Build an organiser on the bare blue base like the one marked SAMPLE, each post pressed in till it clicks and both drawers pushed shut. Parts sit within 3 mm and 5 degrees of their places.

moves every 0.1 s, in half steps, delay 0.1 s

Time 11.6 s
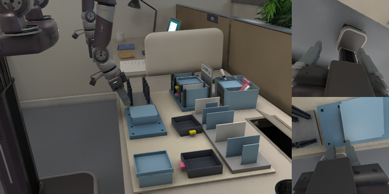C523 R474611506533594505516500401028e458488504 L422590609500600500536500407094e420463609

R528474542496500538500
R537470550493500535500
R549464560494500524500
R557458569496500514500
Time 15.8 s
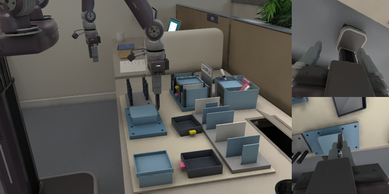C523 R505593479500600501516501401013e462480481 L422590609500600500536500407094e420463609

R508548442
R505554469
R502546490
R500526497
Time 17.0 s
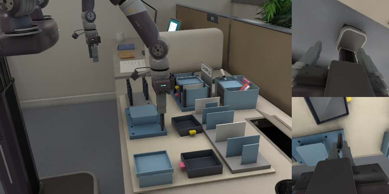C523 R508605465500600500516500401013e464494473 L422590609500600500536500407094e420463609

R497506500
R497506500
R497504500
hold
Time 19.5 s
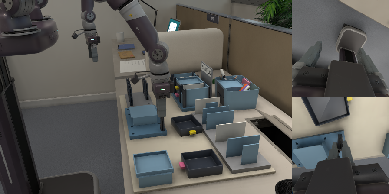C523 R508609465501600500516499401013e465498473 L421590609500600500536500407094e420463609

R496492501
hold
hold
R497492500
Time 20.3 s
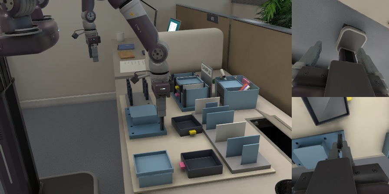C523 R508608465501600499515499401013e465496473 L422590609500600500536500407094e419463609

hold
hold
R498498501
hold
hold
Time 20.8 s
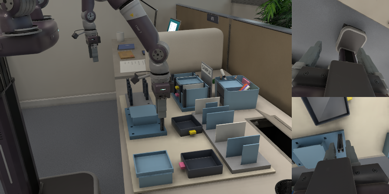C523 R508609465500600500515500401028e465497473 L422590609500600500536500407094e420463609

hold
R497476500
R495454507
R492448533499500498500
R485456563
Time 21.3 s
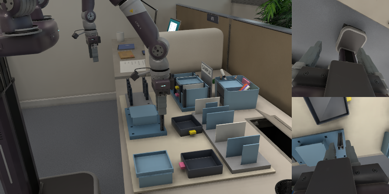C523 R508604466500600500515500401028e464492473 L422590609500600500536500407094e420463609

R482470587
R480486602
R478496609
R478496609
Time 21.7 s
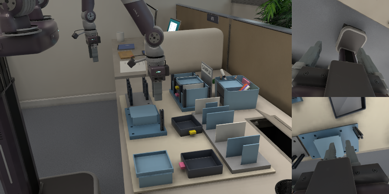C523 R505598483501600499515499401028e463484484 L422590609500600500536500407094e420463609

R478496606
R477496607
R477496607503500500500
R478496609
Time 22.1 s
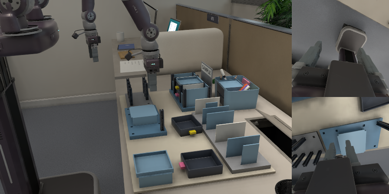C523 R500597506501600499515499401028e461482499 L422590609500600500536500407094e420463608

R478496609
R479498608
R480498602
R481502591
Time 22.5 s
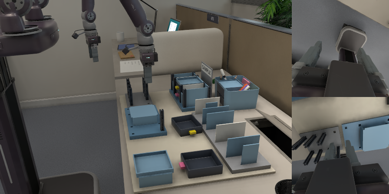C523 R496597529501600499515499401028e457483514 L422590609500600500536500407094e420463608

R487518561
R494530529
R498524510
hold
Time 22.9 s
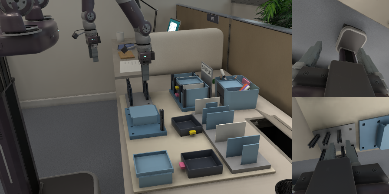C523 R493600543501600500515499401028e455488523 L422590610500600500536500407094e420463609

hold
hold
hold
hold
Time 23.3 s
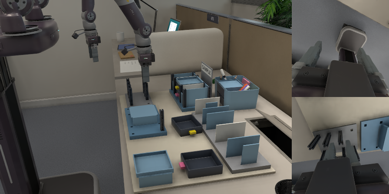C523 R493601543501600500515500401028e455489523 L422590609500600500536500407094e420463609

hold
R499498496
hold
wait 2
R499516498
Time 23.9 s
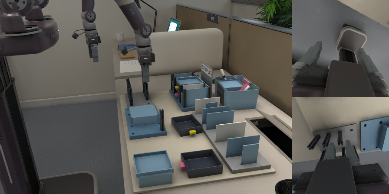C523 R493601543501600500515500401028e455489523 L422590609500600500536500407094e420463609

R499532498
R500538497
R500534497
R499520498
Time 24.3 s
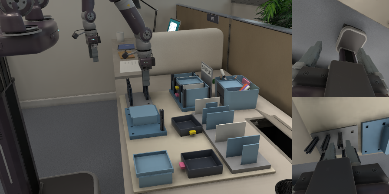C523 R494607543500600500515500401028e456494523 L422590609500600500536500407094e420463609

R499506498
hold
R497498497500500500472
hold
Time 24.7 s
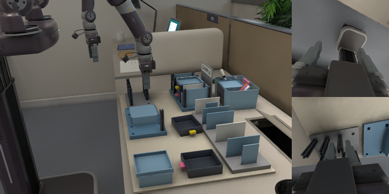C523 R494610543501600500515500401028e456497523 L422590609500600500536500407094e420463609

R499498498
hold
hold
hold
R499476498
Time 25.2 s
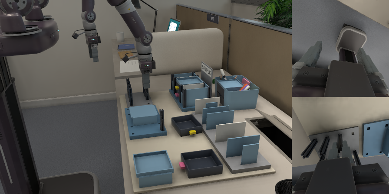C523 R494610543500600500515500401013e456497523 L422590609500600500536500407094e420463609

R499454493
R505442469
R510442441
R515454416
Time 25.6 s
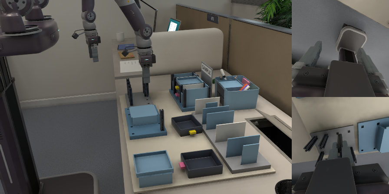C523 R495601539501600500515500401013e456489521 L422590610500600500536500407094e420463609

R517472401
R518480395
R519480396
R519480396
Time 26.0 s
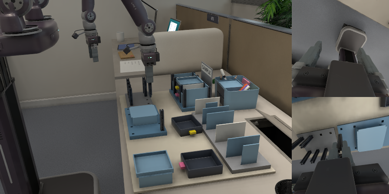C523 R499595518501600501515501401013e459481508 L422590609500600500536500407094e420463609

R518480395
R520480395
R519484396
R519498402
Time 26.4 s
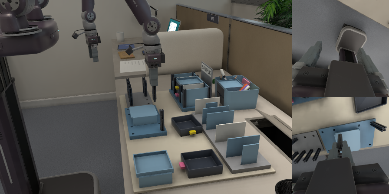C523 R503590496501600501515500401013e460478494 L422590609500600500536500407094e420463609

R516516412
R512540434
R507558459
R501560480
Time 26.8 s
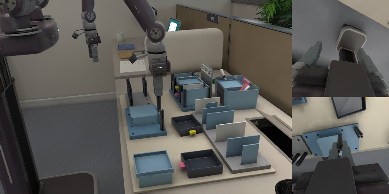C523 R506596480500600500515500401013e462482483 L422590609500600500536500407094e420463609

R500548494
R497528500
hold
hold
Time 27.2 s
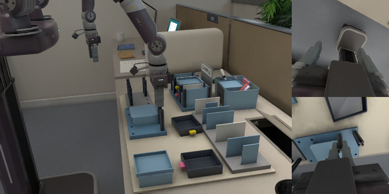C523 R506605478500600500515500401013e464491481 L422590609500600500536500407094e420463609

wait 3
R498498501
R498498501
hold
hold
R497500503
R494500502
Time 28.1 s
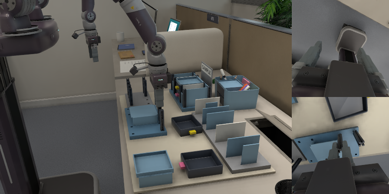C523 R506605478501600500515500401013e464491481 L422590609500600500536500407094e420463609

R494502502
R496504501
R498508501
R498508501
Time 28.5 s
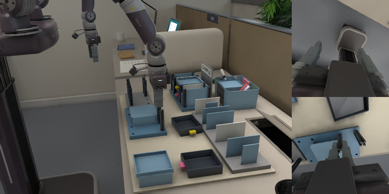C523 R506606479501600500515500401013e464492481 L422590609500600500536500407094e420463609

R497504500
hold
hold
R498506501
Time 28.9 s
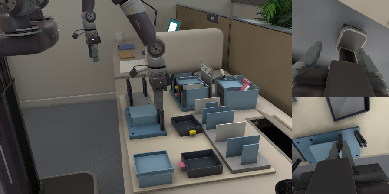C523 R506607479501600500515500401013e465493481 L422590609500600500536500407094e420463609

R497512500
R497516500
R497516500
R497522500
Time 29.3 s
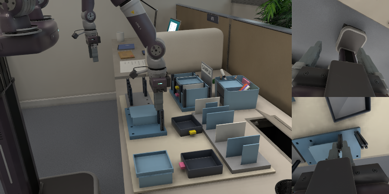C523 R506608479500600500515500401013e465495481 L421590609500600500536500407094e420463609

R497528500
hold
hold
hold
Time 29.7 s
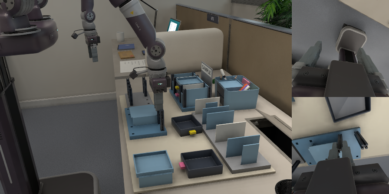C523 R506609479501600500515499401013e465496481 L421590609500600500536500407094e420463609

R497518500
R497510500
R497500500
R497494500
R497492500
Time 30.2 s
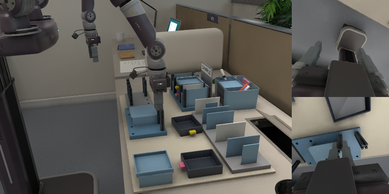C523 R506609479501600500515500401013e465495481 L422590609500600500536500407094e420463609

hold
hold
hold
hold
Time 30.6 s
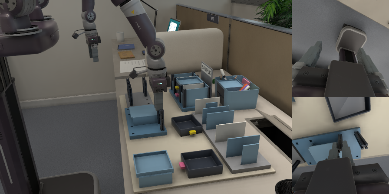C523 R506608479501600500515499401013e465494481 L422590609500600500536500407094e419463609

R498498501
R498500501501500502515
R497500500
hold
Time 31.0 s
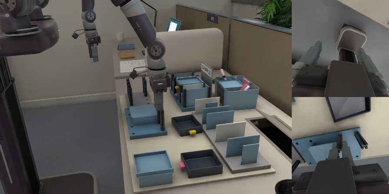C523 R506609479501600500515500401013e465495481 L422590609500600500536500407094e420463609

hold
hold
hold
R498478501
R497454505
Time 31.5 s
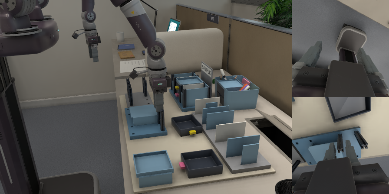C523 R506609479500600500515500401028e465495481 L422590609500600500536500407094e420463609

R492444531
R486448557
R483466581
R481486598500500500500
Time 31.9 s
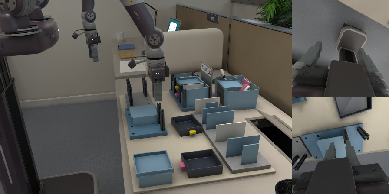C523 R505599485501600500515500401028e463485485 L422590609500600500536500407094e420463609

R480498605
R477498605
R477498605
R478498603
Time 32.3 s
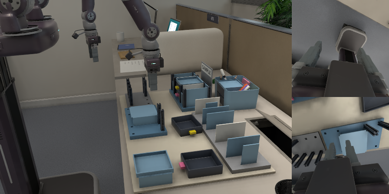C523 R501597507501600499515499401028e461482500 L422590609500600500536500407094e420463608

R480498605
R480496605
R480496605
R480498602
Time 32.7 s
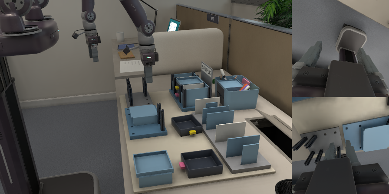C523 R496596530501600499515499401028e457484514 L422590609500600500536500407094e420463608

R480500596
R481504585
R487518559
R494530526
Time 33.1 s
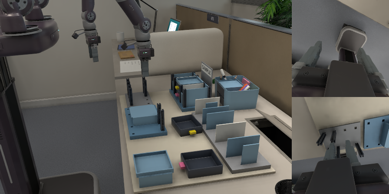C523 R492597550501600499515499401028e452488526 L422590609500600500536500407094e420463609

R498524507
hold
hold
R497498497
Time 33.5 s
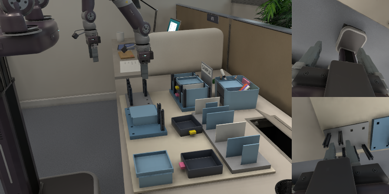C523 R492601554500600500515500401028e452493529 L422590609500600500536500407094e420463609

hold
hold
hold
R499498496
hold
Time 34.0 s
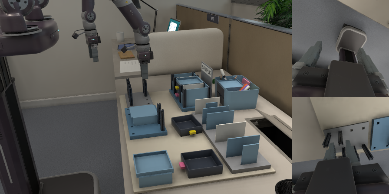C523 R492601554501600500515500401028e452493528 L422590609500600500536500407094e420463609

hold
hold
R499514498
R499532498
R499540498
